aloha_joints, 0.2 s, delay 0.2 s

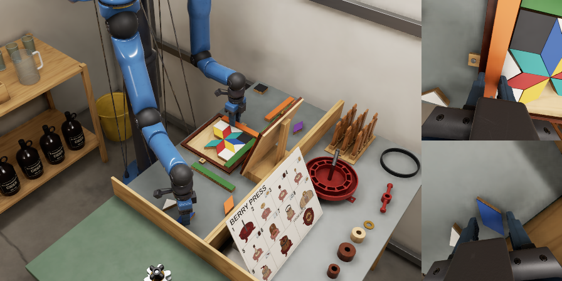R joints 24 24 74 0 -98 -78, 537 -421 34, 0 0 -100, 80 -60 0, 53. L joints -21 -7 115 0 -108 21, 368 107 45, 0 0 -100, 1 -100 0, 26. Torso joints 744. Base. Camera 1226 -1112 1349, -46 56 -69, 77 64 0
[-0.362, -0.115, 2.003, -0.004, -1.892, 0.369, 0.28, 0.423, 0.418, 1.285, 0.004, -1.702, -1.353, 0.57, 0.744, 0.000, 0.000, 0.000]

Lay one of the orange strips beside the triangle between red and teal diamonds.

[-0.366, -0.119, 1.991, -0.005, -1.873, 0.369, 0.44, 0.418, 0.423, 1.258, -0.004, -1.683, -1.349, 0.14, 0.744, 0.000, 0.000, 0.000]
